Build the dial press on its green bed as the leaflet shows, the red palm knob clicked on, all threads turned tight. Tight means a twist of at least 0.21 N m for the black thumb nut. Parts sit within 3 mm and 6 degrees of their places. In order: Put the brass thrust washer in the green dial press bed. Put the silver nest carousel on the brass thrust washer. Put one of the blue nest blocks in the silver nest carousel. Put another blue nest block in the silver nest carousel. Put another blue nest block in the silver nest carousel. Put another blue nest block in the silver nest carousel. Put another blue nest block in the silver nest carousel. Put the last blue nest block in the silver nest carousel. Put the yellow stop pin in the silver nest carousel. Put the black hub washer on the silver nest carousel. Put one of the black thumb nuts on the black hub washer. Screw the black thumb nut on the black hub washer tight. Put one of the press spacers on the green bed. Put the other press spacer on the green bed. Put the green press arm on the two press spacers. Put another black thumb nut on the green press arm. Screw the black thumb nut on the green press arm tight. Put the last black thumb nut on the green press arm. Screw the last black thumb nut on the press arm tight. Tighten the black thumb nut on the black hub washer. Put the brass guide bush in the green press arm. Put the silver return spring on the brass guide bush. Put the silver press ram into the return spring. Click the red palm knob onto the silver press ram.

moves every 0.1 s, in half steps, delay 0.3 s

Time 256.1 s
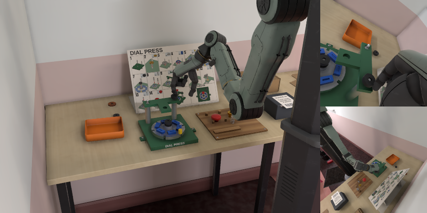C527 R527664596500600501400499510027t519526648i519591651m508552589r487548579e578640517

R472504481500490498500i499504501
R474502500500492500500i499504500
R475502510500492500500i499507501
R478500522500492500500i498508501
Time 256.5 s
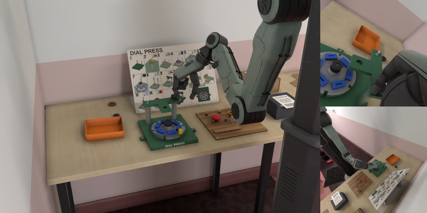C527 R526664588500600501400500503022t519526648i520582649m508552589r487548579e579642513

R483500533500494500500i498510501
R494500544502494500500i497508501
R508502543500494502500
R519500532500494502500i499498500
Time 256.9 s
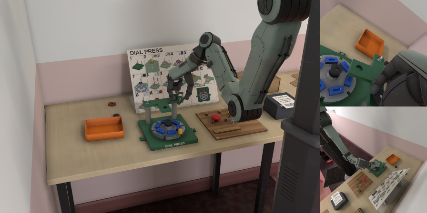C527 R521664589500600500400500495023t519526648i521583650m508552589r487548579e576640516

R525498516502494500500i500496499
R526500502502492500500i500495499
R527502490500492500500i500494499
R523502486500494500500
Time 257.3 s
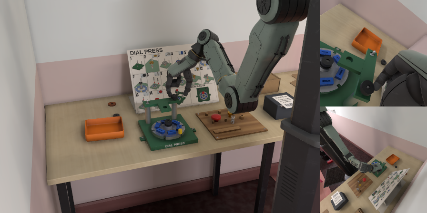C527 R521665598500600500401500490027t519526648i519592651m508552589r487548579e575637524

R515502485i501492499
Ri501493500
Ri500496500
Ri500499500
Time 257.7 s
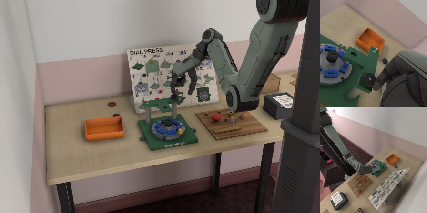C527 R526664599499600501401499486027t519526648i519590650m508552589r487548579e577637525

Ri500501500
Ri499503501
R501504492i499504501
R504504480i499505501
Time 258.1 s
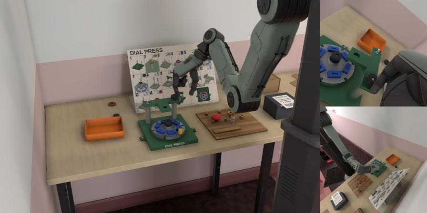C527 R527664597499600501401499485022t519526648i520582649m508552589r487548579e577637525

R505504466i499506501
R498504460i499507501
R487504463i499509501
R478504474i499510501
